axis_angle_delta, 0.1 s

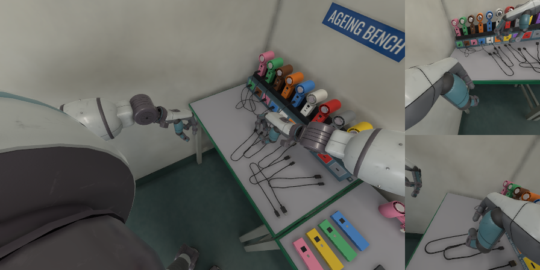R 612 72 116, -4 36 -93, 71 67 22, 11, tips 24 36 133, 26 81 135, 8 54 93. L 454 329 93, -2 -35 -94, -99 12 -3, 12, tips 21 -35 153, 23 -80 155, 8 -55 93. Base. Camera 107 38 743, 48 31 -82, 54 -84 0

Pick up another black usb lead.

right position: -2.9 3.0 -1.6; rotation: -0.43 -0.27 0.86 18.2; thumb: 0.0 0.0 0.0; index: 0.0 0.0 0.0; middle: 0.0 0.0 0.0
left position: 0.0 0.0 -0.1; gripper: 1.2; thumb: 0.0 0.1 0.0; index: 0.0 0.0 0.0; middle: 0.0 0.0 0.0
base: 0.0 0.0 0.0
